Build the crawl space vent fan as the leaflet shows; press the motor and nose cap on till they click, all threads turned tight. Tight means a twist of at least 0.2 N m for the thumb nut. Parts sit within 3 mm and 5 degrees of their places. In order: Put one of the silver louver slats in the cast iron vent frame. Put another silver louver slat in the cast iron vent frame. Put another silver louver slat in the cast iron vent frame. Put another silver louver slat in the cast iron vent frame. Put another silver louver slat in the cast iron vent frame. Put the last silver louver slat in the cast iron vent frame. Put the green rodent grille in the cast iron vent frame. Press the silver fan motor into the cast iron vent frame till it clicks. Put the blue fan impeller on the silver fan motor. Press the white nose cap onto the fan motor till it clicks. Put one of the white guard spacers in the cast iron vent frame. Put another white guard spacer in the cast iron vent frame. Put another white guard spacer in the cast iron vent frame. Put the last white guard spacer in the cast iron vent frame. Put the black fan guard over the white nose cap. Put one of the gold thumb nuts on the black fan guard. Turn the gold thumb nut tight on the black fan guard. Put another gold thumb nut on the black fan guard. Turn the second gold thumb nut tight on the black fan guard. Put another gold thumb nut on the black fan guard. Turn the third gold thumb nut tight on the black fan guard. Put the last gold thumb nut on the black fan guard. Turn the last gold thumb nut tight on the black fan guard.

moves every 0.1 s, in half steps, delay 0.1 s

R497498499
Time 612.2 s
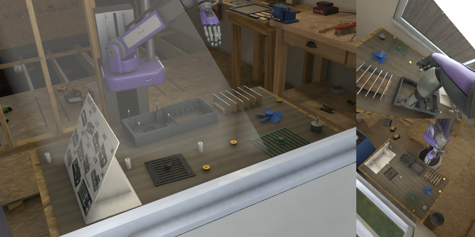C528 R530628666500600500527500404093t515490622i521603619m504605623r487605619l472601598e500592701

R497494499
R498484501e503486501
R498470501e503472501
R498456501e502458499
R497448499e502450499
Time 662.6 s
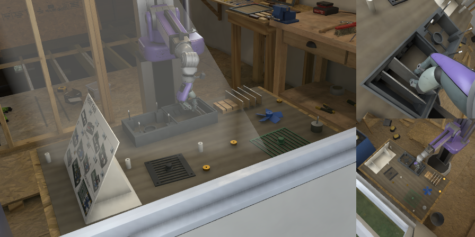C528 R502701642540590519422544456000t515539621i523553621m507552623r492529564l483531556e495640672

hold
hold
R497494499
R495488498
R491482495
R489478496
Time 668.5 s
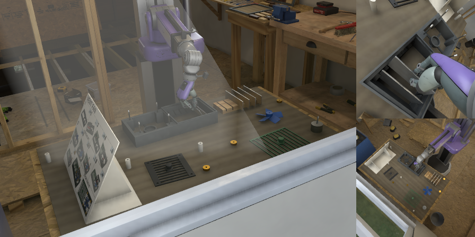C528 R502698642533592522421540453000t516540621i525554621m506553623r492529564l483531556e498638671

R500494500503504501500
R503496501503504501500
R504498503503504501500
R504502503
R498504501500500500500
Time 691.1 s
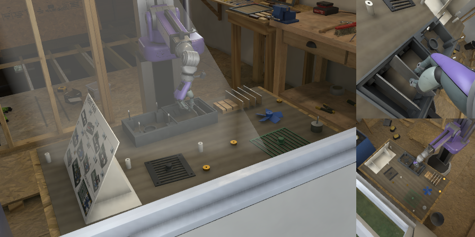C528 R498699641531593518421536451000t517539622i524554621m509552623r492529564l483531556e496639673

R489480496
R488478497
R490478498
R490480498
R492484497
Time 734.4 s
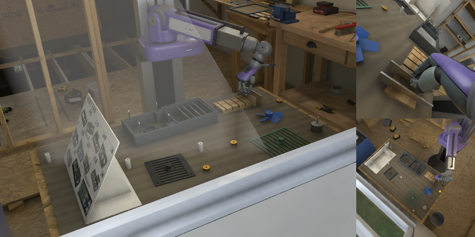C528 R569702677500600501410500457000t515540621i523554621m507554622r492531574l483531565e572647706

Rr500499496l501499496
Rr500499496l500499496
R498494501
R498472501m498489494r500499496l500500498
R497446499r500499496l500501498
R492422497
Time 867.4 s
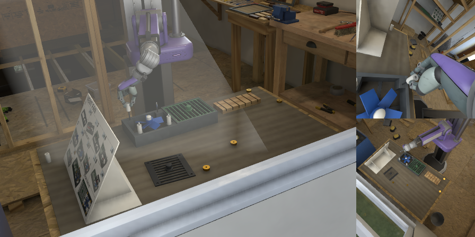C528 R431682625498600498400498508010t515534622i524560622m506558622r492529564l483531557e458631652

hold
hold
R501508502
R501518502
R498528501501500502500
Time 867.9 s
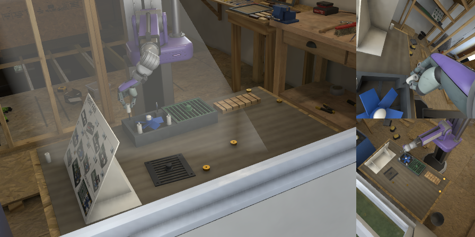C528 R431684625498600499400498508010t515534622i524560622m506558622r492529564l483531557e458632652

R498532501
R498532501
R498528501
R498522501
R500512500
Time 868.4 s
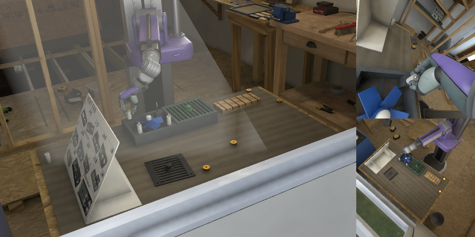C528 R431692625497600499400497508010t515534622i524560622m506558622r492529564l483531557e459639652

R500504500
hold
hold
Rt500506498i499496499m500497499r500500499
R499498503t500501500i500501500m500501500r500500499l501500500
R499496503t500499500r499500500l499500500
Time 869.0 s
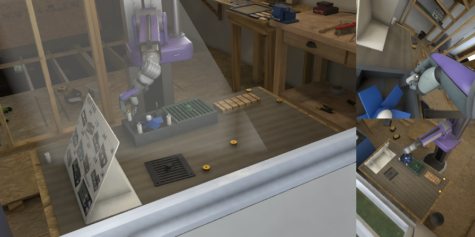C528 R431693625497600499400497508010t515534622i524560622m506559623r492529564l483531557e459640652

R498490501i500501500r499500500l500500501
R500466500t500499500m500501500r500500499l500500501
R498438501t500499500i500501500r501500500l501500500
R492416497500498500500t500495500i500505500m500506500l501500501
R480410492502494499500t500494500i500509500m500509500r500500505l500500502
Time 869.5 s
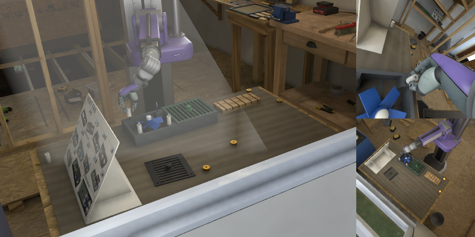C528 R431686625497600499400497508014t515532622i524562622m506561623r492529565l483530557e459634652

R452432479502488499500r499501509l500501508
R422464467500482500500i500504500m500504500l500500506
R401486456500476500500i500500501r499502508l500501509
R392494452500474500500r499502505l499501507
R390498446499474498500i500499500l499502506
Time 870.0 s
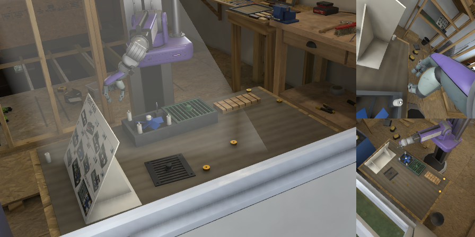C528 R416672618498600500400498495028t515526622i524570623m506569623r492530574l483531564e446623649

R392500441497474499500r500501502l500501502
R396500437498476501500l500501502
R401498432499478503500
R405498426498480501500
R405500423498480501500
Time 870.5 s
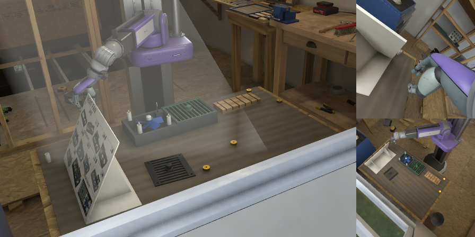C528 R388672602499600500404499472028t515526622i524569623m506569623r491532578l482532570e420622637

R407500423498482501500
R409500422498482501500
R406498421498482501500
R410502424498482501500
R426524438498486501500
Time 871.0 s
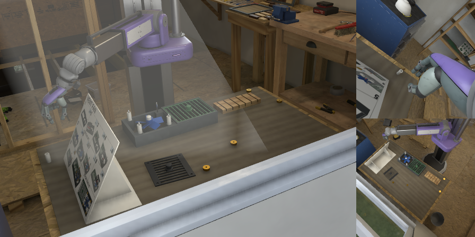C528 R363672580500600501410500456028t515526622i524569623m506569623r492532578l482532570e396622619

R447550454498490501500
R473572475498494501500
R492586493
R501578502
R501560502
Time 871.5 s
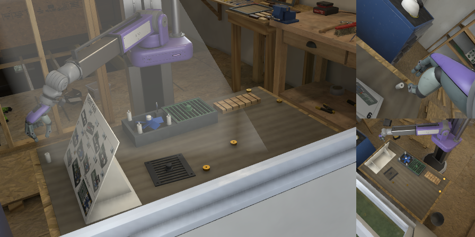C528 R351686570500600501414500449028t515526622i524569623m506569623r492532578l482532570e384634609

R501536502
R501520502
R501508502
R501504502
hold
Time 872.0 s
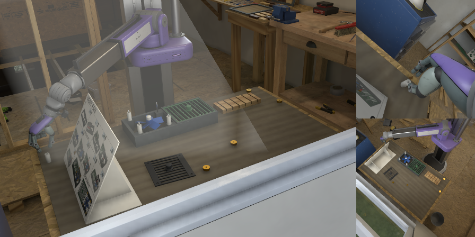C528 R351696570500600500414500449028t515526622i524569623m506569623r492532578l482532570e384643610

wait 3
R501498502
hold
hold
R503506505
R501516506499500498500
R501522506
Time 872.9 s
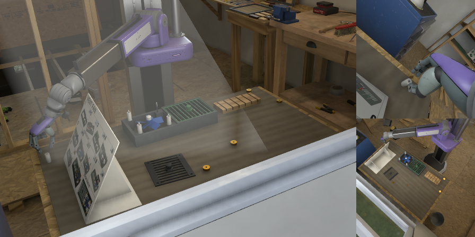C528 R352698570500600500414500449028t515526622i524569623m506569623r492532578l482532570e384644610

R500524504
R501524502
R501524502
R501520502
R501514502
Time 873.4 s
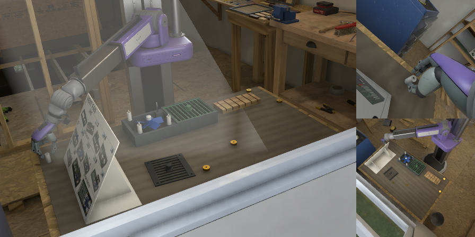C528 R352705571500600500414500449028t515526622i524569623m506569623r492532578l482532570e384650611

R501506502
hold
Rt500502500m500498500
Rt500505500i500497500m500495500
hold
Rt500505500i500497500m500495500
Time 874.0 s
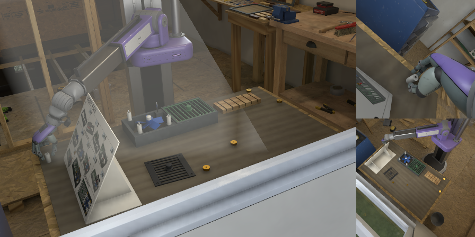C528 R352707571500600500414500449025t515528622i524569623m506567623r492532578l482532570e384652611

Rt500504500i500497500m500495500
Rt500504500i500497500m500495500
Rt500504500i500496500m500495500
Rt500504500i500496500m500495500
Rt500499500i500496500m500500499
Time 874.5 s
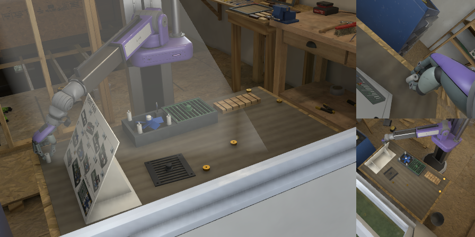C528 R352707571500600500414500449013t515534622i524564623m506560623r492532578l482532570e384652611

Rt500502499i500499500m500498499
Rt501508497i499498500m500496498r500499497l501500499
Rt502514495i499497499m500494498r500499496l501499496
Rt501511496m500495498l502499496
Ri499495499m500495498r500499496l502499496
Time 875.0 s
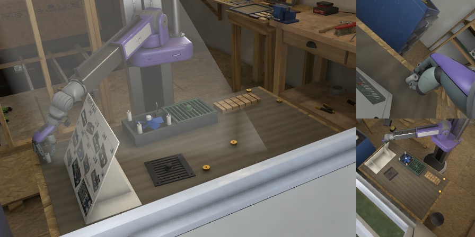C528 R352707571500600500414500449011t515535622i524563623m506559623r492531577l482532569e384652611

Rt500508497m500494498r500499496l502500496
Rr500499496l501499496
Rr500499496l501499496
R501494502t500509497r500499496l500499496
R501472502
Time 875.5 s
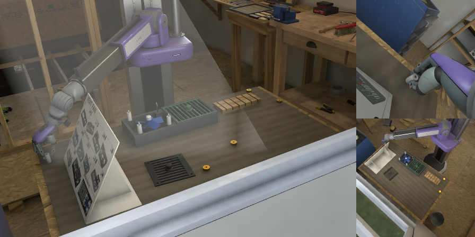C528 R352707571500600500414500449010t515535622i524562623m507558623r492530572l484531562e384652611

R501442502m499495498r500499496l500500498
R501408502r500499496l500501498
R501382502
R502376504t501510497r500500496
R511382508500502500500t501512496m500494498
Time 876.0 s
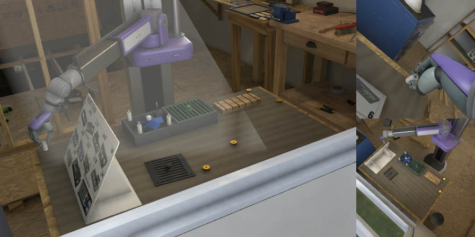C528 R352688571500600500414500449010t515535622i523562623m506558623r492528567l483531558e384636611

R535414527500506500500t501513496i499495499
R561448548501512502500t501513495i499494499m500493497r500501497
R585474566501516502500
R596492576501518502500
R603500579501518502500
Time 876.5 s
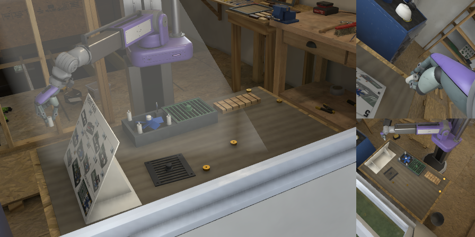C528 R363668580500600500410499456010t515535622i523562623m506558623r492529564l483531557e396619619

R603502581502520499500
R603502581502520499500
R603500581503520501500
R604500579503520501500
R605500576502520499500
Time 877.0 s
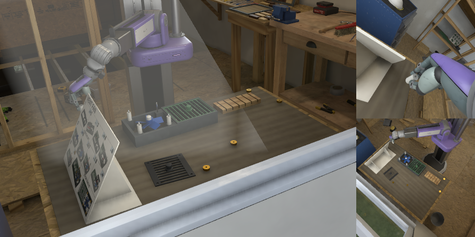C528 R391668602498600500404498473010t515535622i523562623m506558623r492529564l483531557e423620637

R607502570502522499500
R610502567503524501500
R613500563503524501500
R614500561502524499500
R615502558502524499500
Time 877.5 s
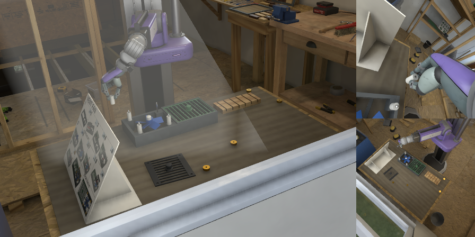C528 R419668620497600500400497493010t515535622i523562623m506558623r492529564l483531557e449620651

R617502555504526500500
R618500552504526500500
R615502549502526499500
R599510544502522499500
R578520533504518498500
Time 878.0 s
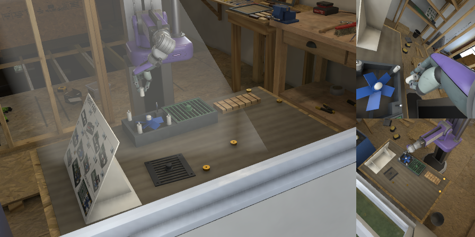C528 R450668635495600501401495516010t515535622i523562623m506558623r492529564l483531557e475621658

R547534519
R520544508501504497500
R504536505t500513496
R501522502
R498510501t499510496i500495499m500494497l501500500
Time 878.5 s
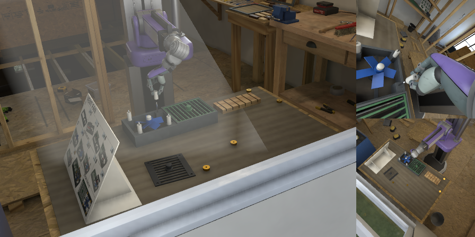C528 R462677640496600502403495525010t515535622i523562623m506558623r492529564l483531557e484627660

R498504501t500509497i500497499m500495498
R498502501
hold
hold
hold
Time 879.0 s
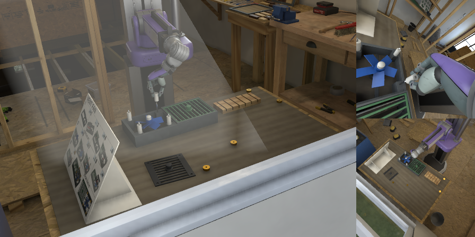C528 R462679640496600503403496525010t514535622i524561623m506558623r492529564l483531556e484629660

hold
hold
R496500500
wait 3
R498500501503500501500
R497506499
R497510499504500498500
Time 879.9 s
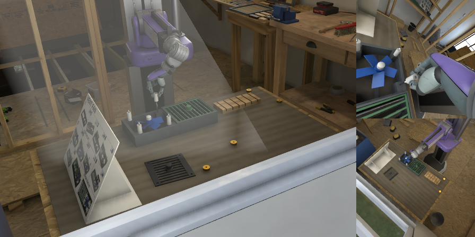C528 R462679640496600503403495525010t514535622i524561623m506558623r492529564l483531556e483629659

R497510499
R497510499
R498510501
R498506501
R498502501
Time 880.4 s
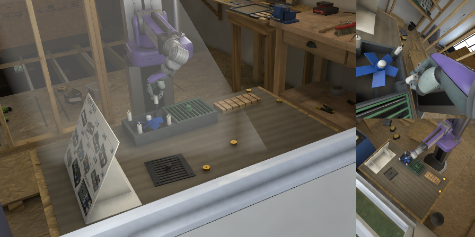C528 R461682640497600505403496525010t514535622i524561623m506558623r492529564l483531556e483631658

hold
Rt502509497l500500501
hold
R498504501
R498512501
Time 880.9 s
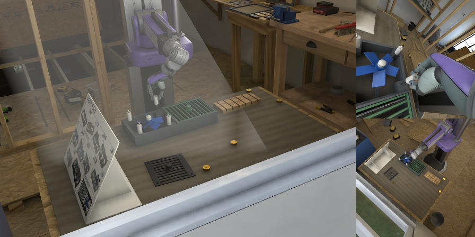C528 R461682640497600505403496525010t515535622i524561623m506558623r492529564l483531556e483632658

R498522501
R498532501
R498536501
R498532501
R498524501
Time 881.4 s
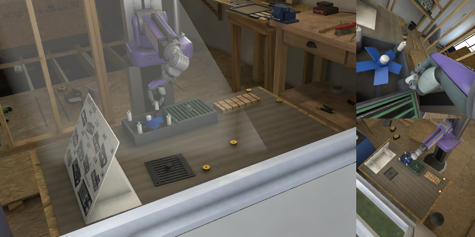C528 R461690640497600505403496525010t515535622i524562623m506558623r492529564l483531556e483637658

R498516501
R498510501
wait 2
Rt500507497m500496498
R498498501t500503499i500499500m500499499r500500499
R498496501t500499500i500501500m500501500r500500501
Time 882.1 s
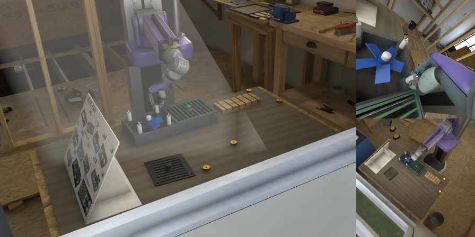C528 R461693640497600505403496525010t515535622i524562623m506558623r492529564l483531556e483641658

R500492500r499500500
R499468498i500501500r500500499
R501446488498496501500t500499500i500501500m500501500r500500499
R504446458498484501500t500497500i500503500m500503500
R509460422500474500500t500493500i500506500m500507499r500500503l500500502
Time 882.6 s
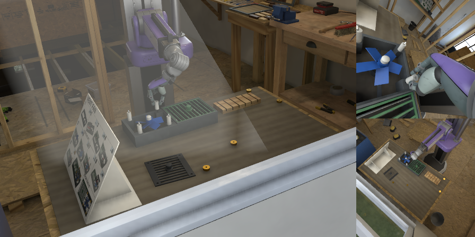C528 R462687639497600505403496523014t515533622i524563623m506561624r492529564l483531557e483635658

R513480394499466498500t500491500i500509500m500509498r500499506l500500508
R515492379497458499500m500509499r499501509l500500505
R517498374497456499500r499501507l500501506
R516500372496456497500m500501500r499501505l500500503
R516500372496456497500r499502505l500501507
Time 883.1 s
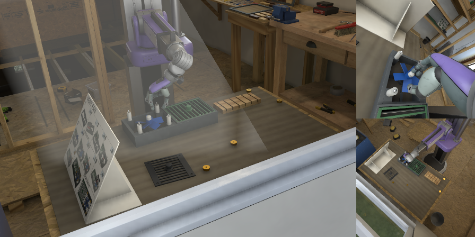C528 R466682612496600504400496492033t515524622i524572623m506572623r492529572l482531563e487631640

R516498372496454497500
R517498374496456497500l500500504
R515498375496456497500l500501502
R515500375496456497500l500501502
R516500372496456495500
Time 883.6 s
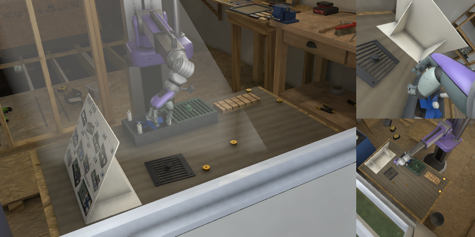C528 R471682577497600502412499453034t515523622i524572623m506573623r491531578l482532569e488631617

R514502378496456495500
R513510389496460497500
R509534422496472497500l500500501
R505558455496484497500
R501564484497492499500
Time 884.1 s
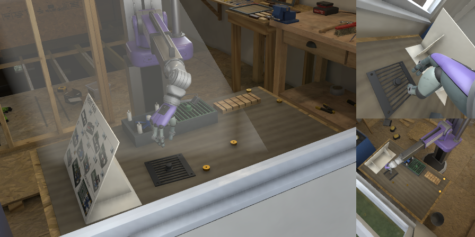C528 R475686547499600501434500425034t515523622i524573623m506573623r491532578l482532570e486634595

R499556498
R499540503
R499522503
R499510503
R498504501
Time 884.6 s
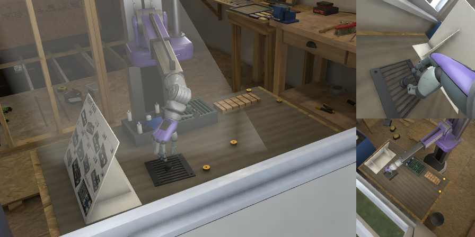C528 R476698545499600500437500423034t515523622i524573623m506573623r491532578l482532570e485645594

R498502501
hold
hold
hold
R500506500
R498516501
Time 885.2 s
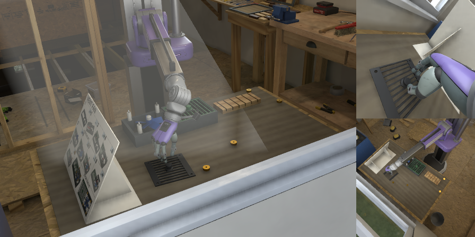C528 R475699545499600500436500423034t515523622i524573623m506573623r491532578l482532570e485646594

R499522503
R499522503499500498500
R498524501
R498524501
R498520501
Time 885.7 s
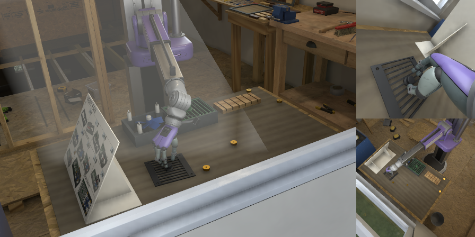C528 R476706545500600500437500423034t515523622i524573623m506573623r491532578l482532570e485651593

R498512501
R499506503
R499500503
hold
Rt500502500i499498500m500499500
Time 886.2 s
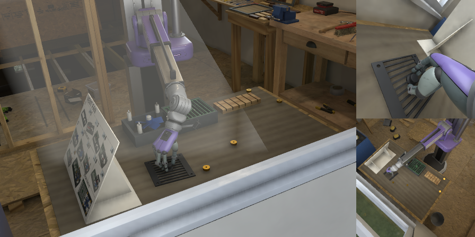C528 R476709545500600500437500423034t515523622i524573623m506573623r491532578l482532570e485654593

Rt500505500i499495500m500495500
Rt500505500i500495500
Rt500505500i500494500m500495500
Rt500504500i500494500m500495500
Rt500504500i500494500m500495500
Rt500504500i500494499m500495500
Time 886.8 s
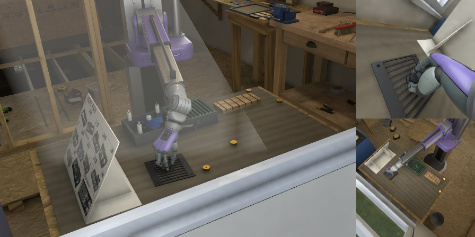C528 R476709545500600500437500423022t515529622i524565623m506566623r491532578l482532570e485654593

Rt500499500i500499500m500495500
Rt500504499i499498500m500499500
Rt501510496i499496499m500497498r500499497l501500499
Rt501516495i499493499m500496498r501499496l502499496
Rt501512496i499494499
Rr500499496l502499496
Rt501510497i499493499r500499496l501499496
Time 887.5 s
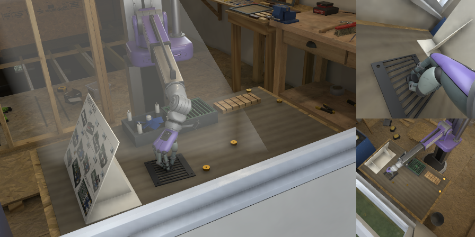C528 R476709545500600500437500423017t515531622i524563623m506563623r492531575l483531567e485654593

Rr500499496l501499496
Rt501511497r500499496l501499496
Rm500495498r500499496l501500496
Rt501512496r500499496
R498494501r500499496
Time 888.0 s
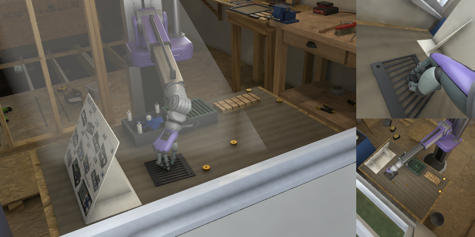C528 R476709545500600500436500423017t515531622i524562623m506563623r492529571l484530561e485654593

R498472501t501513496r500499496l500500498
R498444501t502513496m499494498r500500496
R499412503r500500496l500501499
R499392503t502514495
R497382504t502515494i499492498m500494497r500500497
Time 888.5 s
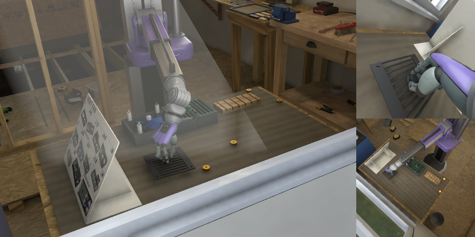C528 R475698545500600500436500423016t515531622i524562623m506563623r492528566l484530557e485645594

R495390509500494500500
R492420528500482500500t502515495
R486452549500470500500m500493497
R478476566500458500500
R474492575500452500500
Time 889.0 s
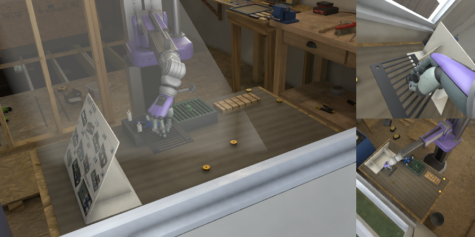C528 R474675551500600500447500415016t515531621i525562623m506563622r492528565l483531556e481624601

R476498578500448500500
R475498581502448499500
R476498580501448497500
R476498578499448498500
R474500579500448500500
